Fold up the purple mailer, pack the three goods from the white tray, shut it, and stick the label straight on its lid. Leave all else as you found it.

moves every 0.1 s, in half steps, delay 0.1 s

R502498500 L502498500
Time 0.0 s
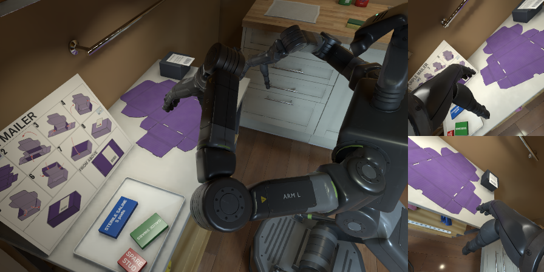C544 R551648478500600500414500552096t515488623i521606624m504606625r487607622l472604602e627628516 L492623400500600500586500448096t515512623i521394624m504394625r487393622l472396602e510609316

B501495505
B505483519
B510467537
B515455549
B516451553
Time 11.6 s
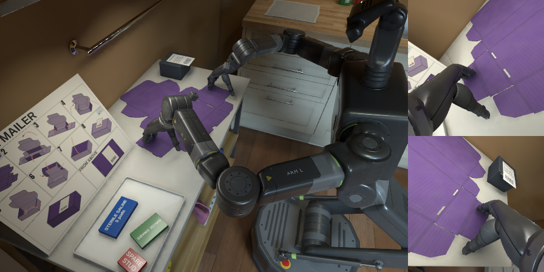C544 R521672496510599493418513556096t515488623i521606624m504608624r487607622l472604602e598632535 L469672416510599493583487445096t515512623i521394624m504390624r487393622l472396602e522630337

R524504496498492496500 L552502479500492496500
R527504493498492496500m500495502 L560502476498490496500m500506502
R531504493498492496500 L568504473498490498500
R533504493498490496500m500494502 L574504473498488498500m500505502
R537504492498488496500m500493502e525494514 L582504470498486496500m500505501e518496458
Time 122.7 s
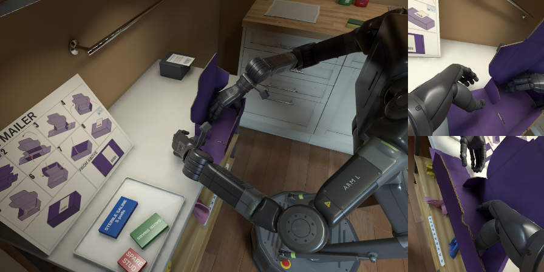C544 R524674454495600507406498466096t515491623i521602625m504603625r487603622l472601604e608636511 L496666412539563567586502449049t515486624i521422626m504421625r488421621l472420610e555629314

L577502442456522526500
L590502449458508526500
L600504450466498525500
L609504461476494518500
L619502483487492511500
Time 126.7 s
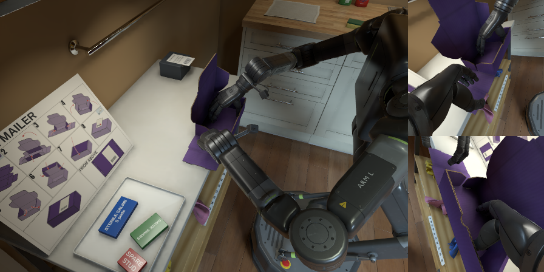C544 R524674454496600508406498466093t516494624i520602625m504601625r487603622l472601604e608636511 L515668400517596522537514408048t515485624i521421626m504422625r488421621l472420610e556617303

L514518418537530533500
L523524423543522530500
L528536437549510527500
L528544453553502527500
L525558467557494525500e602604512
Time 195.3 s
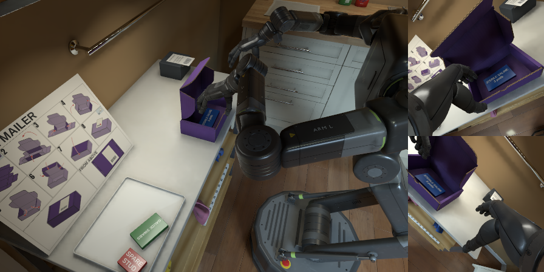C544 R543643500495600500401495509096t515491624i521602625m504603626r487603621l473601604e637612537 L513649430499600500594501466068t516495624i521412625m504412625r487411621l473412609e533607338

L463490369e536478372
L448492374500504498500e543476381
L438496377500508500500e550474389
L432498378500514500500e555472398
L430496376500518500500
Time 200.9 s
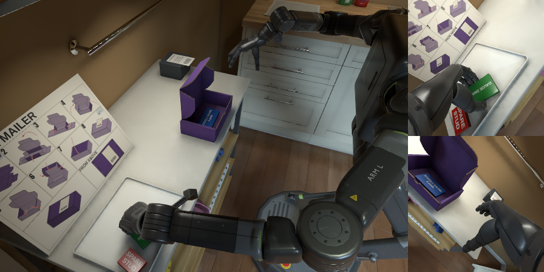C544 R543643500495600500401495509096t515491624i521602625m504603626r487603621l473601604e637612537 L465673336500600500573500431053t516491625i521421625m504424625r487423622l472431609e553606300

Lt499484498i500508499m500501499
L502496502m500504499
L502488502t500486498i500509499m500506499l500501500
L502476500
L502458500
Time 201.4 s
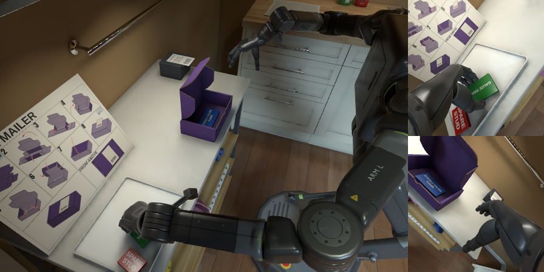C544 R543643500495600500401495509096t515491624i521602625m504603626r487603621l473601604e637612537 L465672336500600500573500431050t515488624i521423625m504423625r487423622l472427609e554605300

L505442506m500504499r500503500e503470488
L517418529500496500500
L531402553500492500500
L546410578500488500500
L555432593500486500500
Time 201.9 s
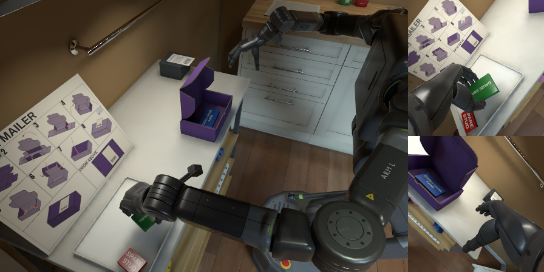C544 R543643500495600501401495509096t515491624i521602625m504603626r487603621l473601604e637612537 L469654344500600500576500435050t515488624i521423626m504423625r487423622l472427609e557597295

L562452607500484498500
L567464616500484498500
L570478620500482498500
L572488622500480500500
L572494620502480500500e465508535
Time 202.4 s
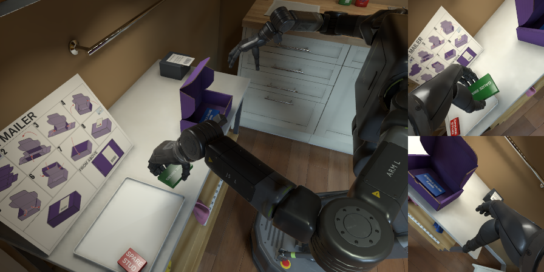C544 R543643500495600500401495509096t515491624i521602625m504603626r487603621l473601604e637612537 L483647368500600499583499444050t515488624i521423626m504423625r487423622l472427609e556596295

L570498618502478500500
L570500618502478500500
L570502618500478500500
L570504618500480498500
L565504616500484500500e445524602
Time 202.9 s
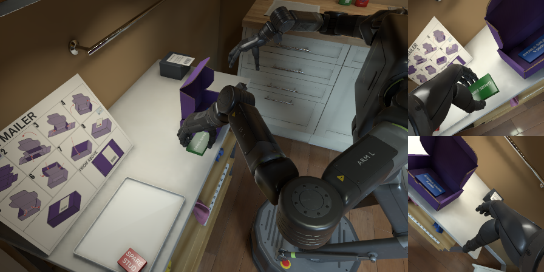C544 R543643500495600500401495509096t515491624i521602625m504603626r487603621l473601604e637612537 L502647400500600500592500461050t515488624i521423626m504423625r487423622l472427609e543601312

L562506619500490500500e450522609
L554508621e457522617
L536514627e464522628
L520518627e474520629
L509518614e485516614
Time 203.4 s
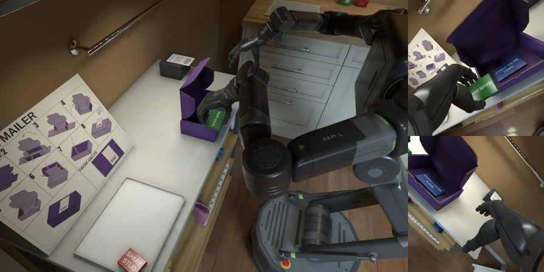C544 R543644500495600500401495509096t515491624i521602625m504603626r487603621l473601604e637612537 L512650430500600500594500465050t515488624i521423626m504423625r487423622l472427609e533606341

L501516594e493512597
L495514575e499508576
L492510559e502504560
L493504537t499486499i499508499r501503499
hold
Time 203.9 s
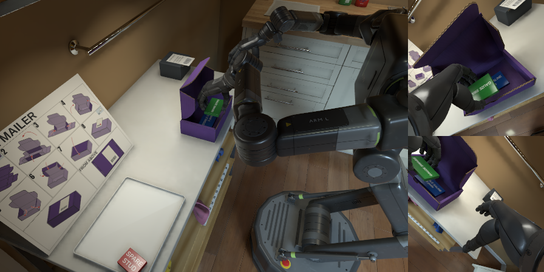C544 R543644501495600500401495509096t515491624i521602625m504603626r487603621l473601604e637612537 L511654448500600499594499465050t515488624i521424626m504423625r487423622l472427609e532608359

hold
hold
L500498496
hold
L500500496
L499500494
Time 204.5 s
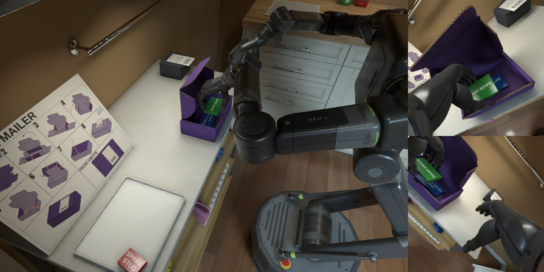C544 R543644500495600500401495509096t515491624i521602625m504603626r487603621l473601604e637612537 L511654448500600500594500465050t515488624i521424625m504423625r488424621l472427609e532608360

hold
hold
hold
L493508509
L486520519
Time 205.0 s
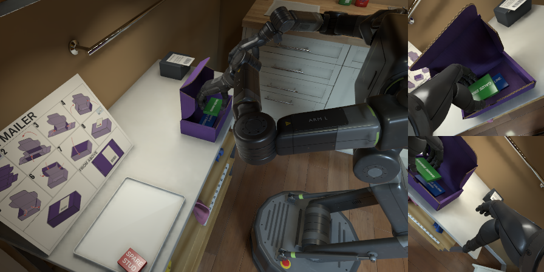C544 R543644500495600500401495509096t515491624i521602625m504603626r487603621l473601604e637612537 L510654448500600500594500465050t515489624i521424625m504423625r488424621l472427609e532609360

L484530526
L488536521
L494542517
L495548511
L499542506
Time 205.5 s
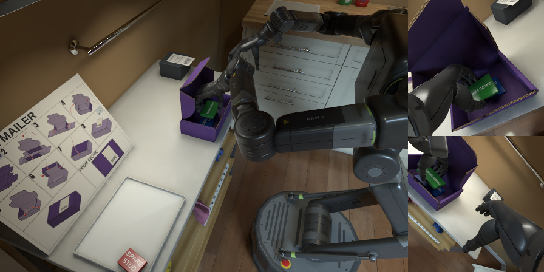C544 R543644501495600500401495509096t515491624i521602625m504603626r487603621l473601604e637612537 L507664454500600500594499465050t515489624i521424625m504423625r488424621l472427609e534613365

L500532500
L502522500
L502516498
L500508498
hold
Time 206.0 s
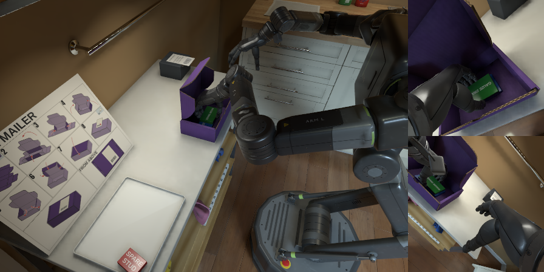C544 R543644500495600500401495509096t515491624i521602625m504603626r487603621l473601604e637612537 L507670454500600500594500465050t515489624i521424625m504423625r488424621l472427609e535616366

hold
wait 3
L504496498
hold
hold
L500498498
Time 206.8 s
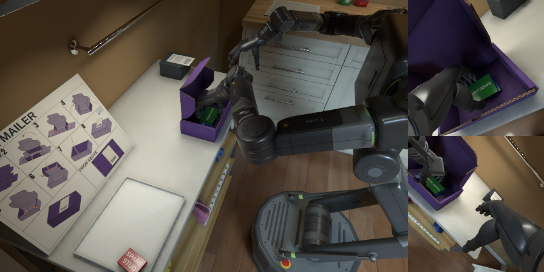C544 R543644500495600500401495509096t515491624i521602625m504603626r487603621l473601604e637612537 L507670454500600500594500465050t514489624i521424625m504423625r488424621l472427609e535616366

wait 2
Lt500492500i500504500m500502500r500501500
Lt501500500i500501500m500501500r500501500
Lt500501500i500499500m500499500r500499500l500499500
Lt500501500i500498500m500498500r500498500l500498500
Lt499501500i500497500m500497500r500497500l500497500
Lt500502500i500497500m500497500r500497500l500496500
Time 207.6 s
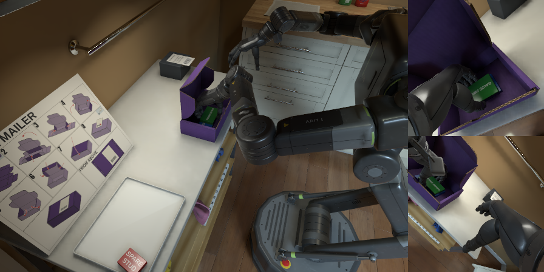C544 R543644500495600500401495509096t515491624i521602625m504603626r487603621l473601604e637612537 L507670454500600500594500465055t515491625i521421626m503421625r488422622l472425609e535616366

Lt500507500i500490500m500491500r500490500l500487500
Lt500504500m500491500r500490500l500485500
hold
hold
hold
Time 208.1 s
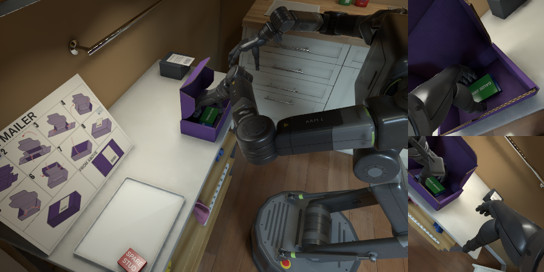C544 R543644500495600500401495509096t515491624i521602625m504603626r487603621l473601604e637612537 L507670454500600500594500465069t514495625i521412626m504412625r488411622l472409609e535616366

Lt500499500m501500500
L502496498
L502494498
L502484498e494486501
L502466498
L505438485
L515410466
L524406433
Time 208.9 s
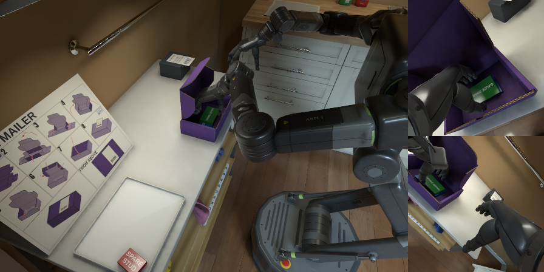C544 R543644501495600500401495509096t515491624i521602625m504603626r487603621l473601604e637612537 L508662453500600500594500465068t514495625i521412626m504412625r488411622l472409609e533611363

L533430400e489470407
L526460375e499478382
L511476362e509482368
L491482360e521482365
L473486362e531480366
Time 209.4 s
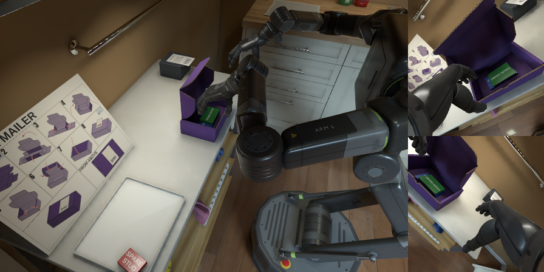C544 R543644500495600500401495509096t515491624i521602625m504603626r487603621l473601604e637612537 L512649427500600500594500465068t514495625i521412626m504412625r488411622l472409609e534606336

L457490369e540478374
L447494370500502498500e549476381
L442496373500504500500e556476390
L435496370500506500500e559474402
L433498370500508500500e560474412
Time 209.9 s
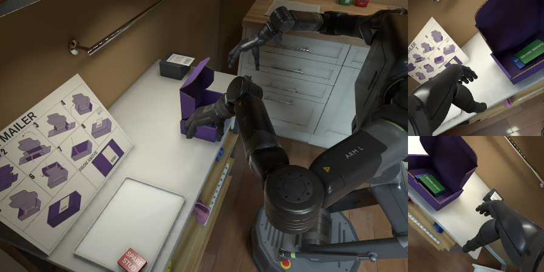C544 R543643500495600500401495509096t515491624i521602625m504603626r487603621l473601604e637612537 L501648396500600500593500464068t514495625i521412626m504412625r488411622l472409609e546600308

L431498370500510500500e559476424
L431496372500512500500e554474437
L431496372500512500500
L432498374500512500500
L434498380500512502500
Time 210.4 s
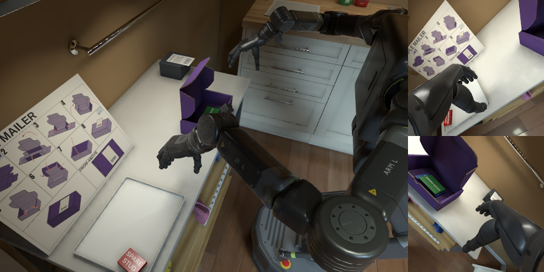C544 R543644500495600500401495509096t515491624i521602625m504603626r487603621l473601604e637612537 L484647365501600500590499455068t514495625i521412626m504412625r488411622l472409609e558595294

L437498384500512502500
L439498387498512502500
L444500395498510500500
L446504401498508500500
L451510408500508500500
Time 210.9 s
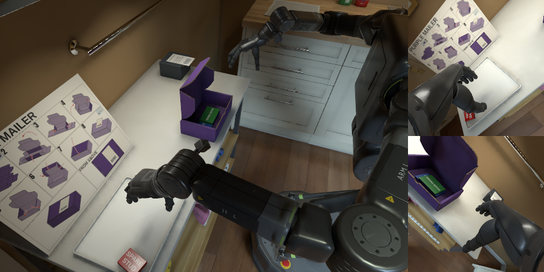C544 R543643500495600500401495509096t515491624i521602625m504603626r487603621l473601604e637612537 L469648338501600500585499448068t514495625i521412626m504412625r488411622l472409609e559595292

L453518410500508502500
L456528414498508502500
L456532418498506502500
L468526437498504500500
L485514465
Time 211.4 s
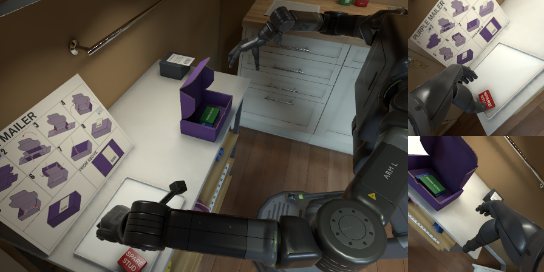C544 R543643500495600501401495509096t515491624i521602625m504603626r487603621l473601604e637612537 L458654317500600501582500443068t514495625i521412626m504412625r488411622l472409609e552599300

L497502490e493496507
Le500490498
hold
hold
hold
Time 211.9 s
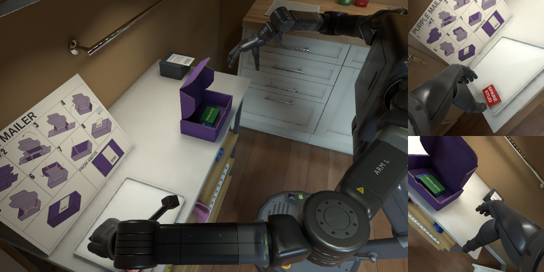C544 R543643500495600500401495509096t515491624i521602625m504603626r487603621l473601604e637612537 L457655314500600500582500443068t514495625i521412626m504412625r488411622l472409609e551598300

hold
hold
hold
L502496504
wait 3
L502538502t501502500i500498500m500498500r500498500l500498499
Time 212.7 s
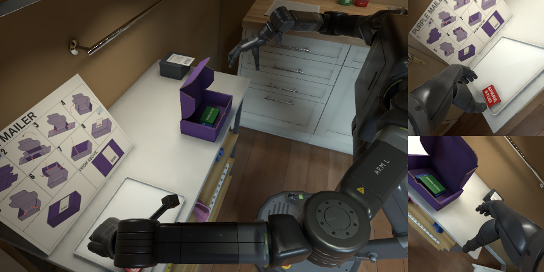C544 R543643500495600500401495509096t515491624i521602625m504603626r487603621l473601604e637612537 L457655315500600500582500443068t514495625i521412626m504412625r488411622l472409609e551598300

L502576502500502500500
L504590502500502500500
L502568500t500501500l501500500
L502544500
L502530502
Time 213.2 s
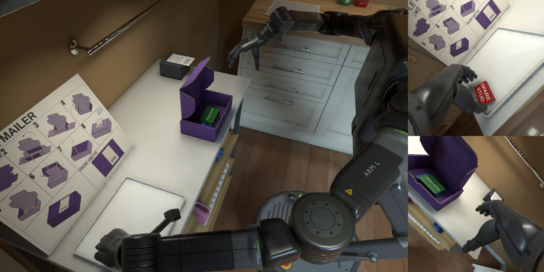C544 R543644500495600501401495509096t515491624i521602625m504603626r487603621l473601604e637612537 L457671315500600500581500442072t515497625i521410626m504410625r488409622l473407608e550606304

L502514500
Ll499500500
hold
hold
Lt500496500i500503500m500505500r500505500l500509501
hold
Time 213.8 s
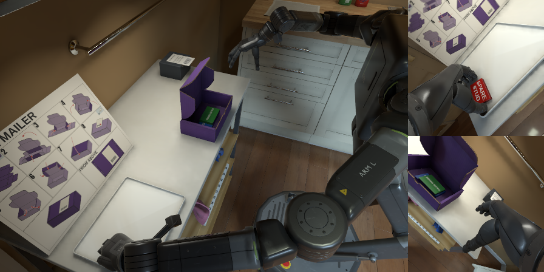C544 R543643500495600500401495509096t515491624i521602625m504603626r487603621l473601604e637612537 L457673315500600500581500442071t515496625i521410626m504410625r488410622l472410609e549607305

Lt500496500i500503500r500505500l500507501
Lt500496500i500504500m500505500r500505500l500506500
Lt500496500m500505500r500505500l500505500
Lt500496500i500504500m500505500r500505500l500505500
Lt500496500i500504500m500505500r500505500l500505500
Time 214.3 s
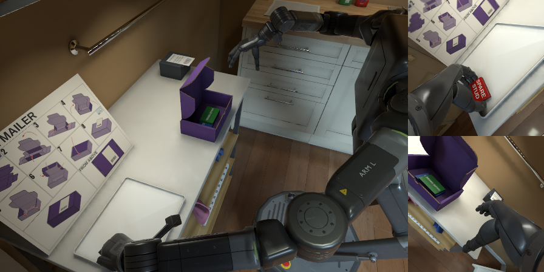C544 R543643500495600500401495509096t515491624i521602625m504603626r487603621l473601604e637612537 L457673315500600500581500442060t515491625i521415626m504418625r488419622l472422609e549607305

Lt500501500m499500500r500505500l500505500
Li500504500r500505500l500505500
Li500505500m500499500r500505500l500505500
Lr500505500l500505500
Li500505500r500505500l500505500
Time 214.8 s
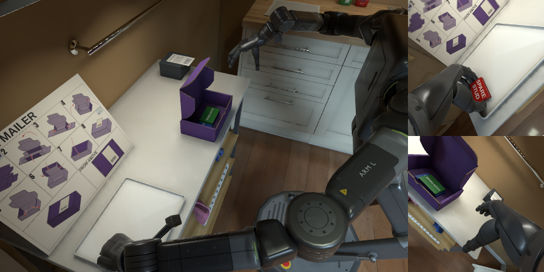C544 R543643500495600500401495509096t515491624i521602625m504603626r487603621l473601604e637612537 L457673315500600500581500442059t515492625i521419626m504418625r488426622l472430609e549607305

Lt500497500i500501500m500501500r500497500l500492500
Lt500491500i500503500m500502500l500490500
Lt500486499i500505499m500503499
Lt501486499i500507499
L502492502t501486499i500509499m500506500r500501500l500501500
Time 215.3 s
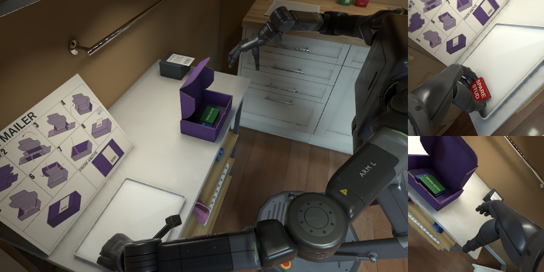C544 R543643500495600500401495509096t515491624i521602625m504603626r487603621l473601604e637612537 L457673315500600500581500442056t515489624i521419625m504418625r488424622l472422609e549607305

L502480502i500510499m500506500r500502500l500502500
L502462502
L502444504
L512424521500498500500
L527404550500496500500
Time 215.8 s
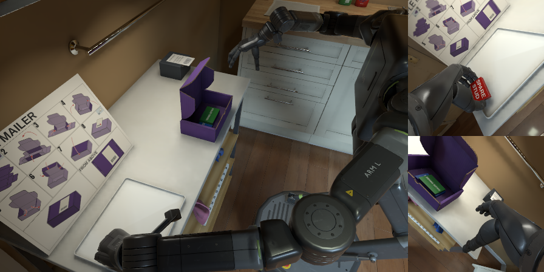C544 R543643500495600501401495509096t515491624i521602625m504603626r487603621l473601604e637612537 L457664316500600500582500442055t515489625i521420625m504419625r488425622l472423609e551603301

L543402576500494500500
L556420597500492500500e538456456
L563446612500492500500e529468469
L566464624502492500500e516476482
L569476630502490500500e505488493
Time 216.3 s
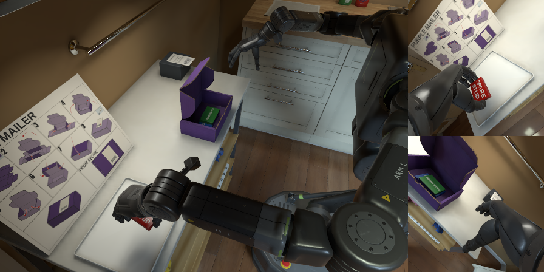C544 R543643500495600501401495509096t515491624i521602625m504603626r487603621l473601604e637612537 L470648339500600499585500447055t515489625i521420625m504419625r488425622l472423609e559594292

L571486630502490498500e494498505
L571494628502488498500
L571496628502488500500
L571500628502488500500
L570500626500488500500
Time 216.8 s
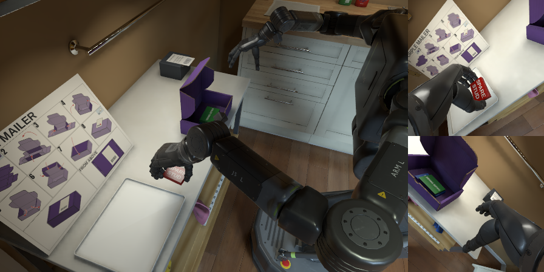C544 R543643500495600500401495509096t515491624i521602625m504603626r487603621l473601604e637612537 L486646369500600500589500455055t515489625i521420625m504419625r488425622l472423609e556595295

L570500626500488498500
L570500626500488498500e442518570
L569502628502490498500e440520582
L566502626500490500500e439522596
L564504624e444526606
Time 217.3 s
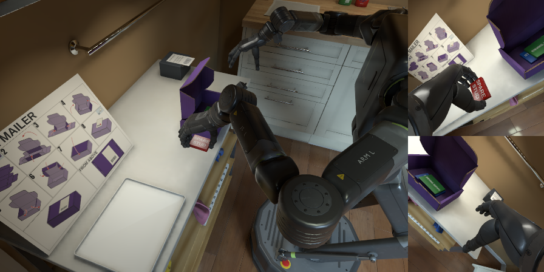C544 R543644500495600500401495509096t515491624i521602625m504603626r487603621l473601604e637612537 L502647400501600500593499464055t515489625i521420625m504419625r488425622l472423609e542600313

L560504627500496500500e449524615
L547510630e456524625
L533516633e465524634
L518518629e476520631
L507518614e487514614
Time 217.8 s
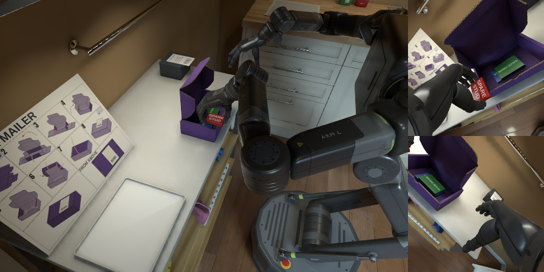C544 R543644500495600500401495509096t515491624i521602625m504603626r487603621l473601604e637612537 L512650431501600500594499465055t515489625i521420625m504419625r488425622l472423609e532606343

L499516593
L493512575
L491508551
L494504525
hold
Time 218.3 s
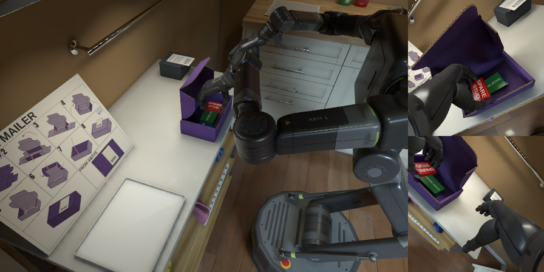C544 R543644501495600500401495509096t515491624i521602625m504603626r487603621l473601604e637612537 L511654448501600499594499465055t515489625i521420625m504419625r488425622l472423609e532608360

hold
hold
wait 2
L502498496
L499498494
hold
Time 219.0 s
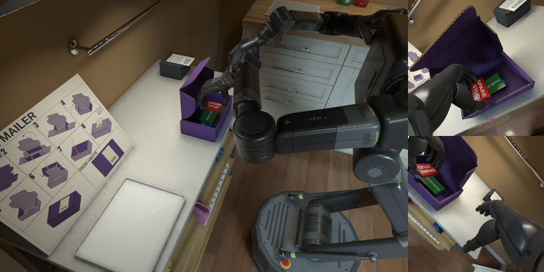C544 R543644500495600500401495509096t515491624i521602625m504603626r487603621l473601604e637612537 L511654448501600500594499465055t515489625i521420625m504419625r488425622l472423609e532608359

hold
L502498496
hold
L500500500
L493510511
L488522519
L486530523
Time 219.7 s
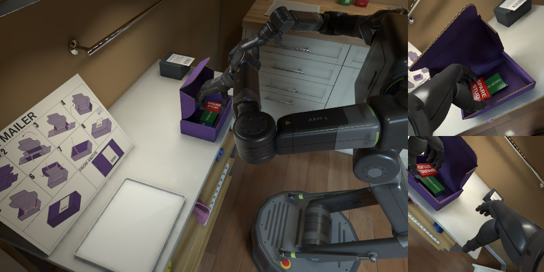C544 R543644500495600500401495509096t515491624i521602625m504603626r487603621l473601604e637612537 L510655449501600500594499465055t515489625i521420625m504419625r488425622l472423609e532609361

L488530521
L494530517
L495528513t502486499m500505499
L499524506
L500522502
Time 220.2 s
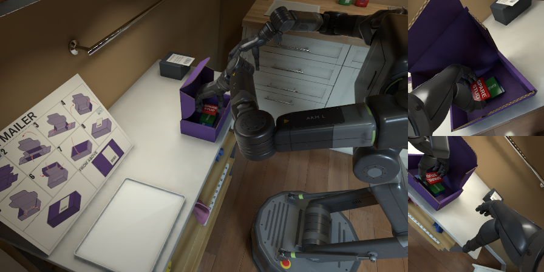C544 R543644501495600500401495509096t515491624i521602625m504603626r487603621l473601604e637612537 L507662454501600500594499465055t516489625i521420625m504419625r488425622l472423609e534612365

L502520498
L502516498e502502502
L500508498
L500502498
hold
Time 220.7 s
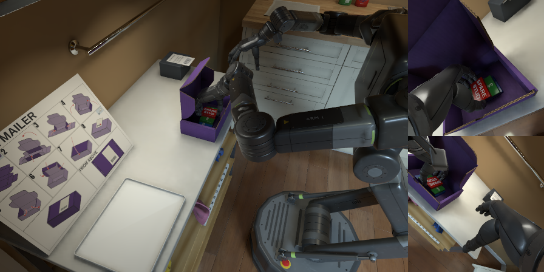C544 R543643500495600500401495509096t515491624i521602625m504603626r487603621l473601604e637612537 L507667454501600500594499465054t516489625i521420625m504420625r488425622l472423609e534613366

hold
Lt500489499i499506500m500504499
Lt500496500i500502500m500501500
Lt500501500i500499500m500499500r500499500l500499500
Lt500501500m500498500r500498500l500498500
Lt500501500i500498500m500498500r500497500l500497500
Lt500502500i500498500m500497500r500497500l500497500
Lt500505500i500494500m500494500r500493500l500493500
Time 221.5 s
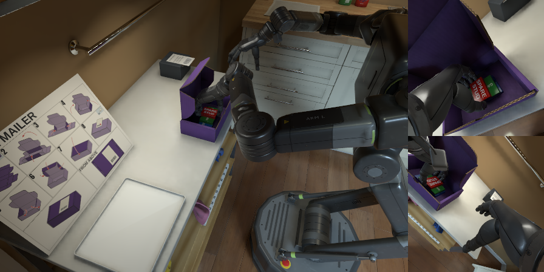C544 R543644500495600500401495509096t515491624i521602625m504603626r487603621l473601604e637612537 L507667454501600500594499465060t516492625i521417625m504417625r488423622l472421609e534613366

Lt499505500i500494500m500494500r500488500l501491500
Lt499503500
Lt499500500
Ll500498499
Ll499497499
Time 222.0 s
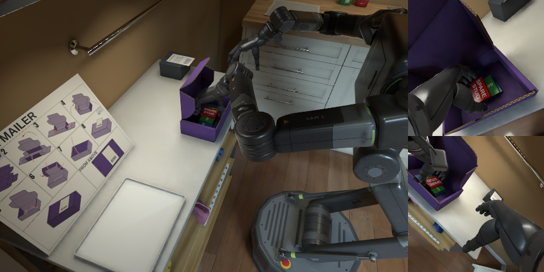C544 R543644500495600500401495509096t515491624i521602625m504603626r487603621l473601604e637612537 L507667454501600500594499465069t515496625i521411625m504411625r488411622l473411609e534613366

Ll499498500
L502496498l500501500
L502492498l501500500
L502476498l500499500
L501460494
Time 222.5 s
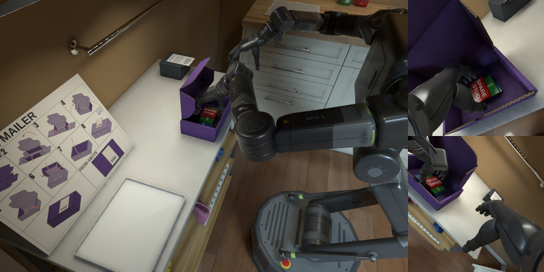C544 R543644500495600500401495509096t515491624i521602625m504603626r487603621l473601604e637612537 L507666454501600500594499465069t515496625i521411625m504411625r488411622l473410609e534613366

R496498496496500498500 L509436473
R487502495488500497500 L523420452500500502500
R469506495475498492500 L549404447503504506500e485460447
R453510492463496488500 L570400459503506510500e486458463
R437512492450496483500 L562396492503506510500e488454499
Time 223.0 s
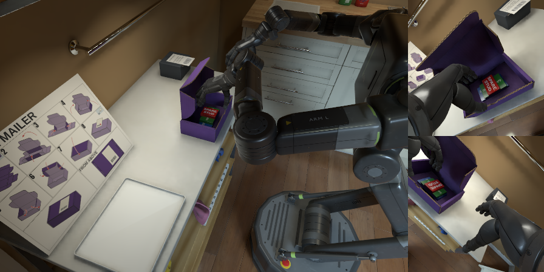C544 R538645499500599486400501508096t515491624i521602625m504603626r487603621l473601604e633614536 L515647446497600501593503464069t515496625i521411625m504411625r488411622l472409609e531605357

R429518493442496481500 L540392520503502510500e491450531
R425518493440496482500 L520392540503500508500e495446553
R427520493440494482500 L510396545503498506500e497444557
R435518490446496483500 L498412542
R447516491454496486500 L482426540502498502500
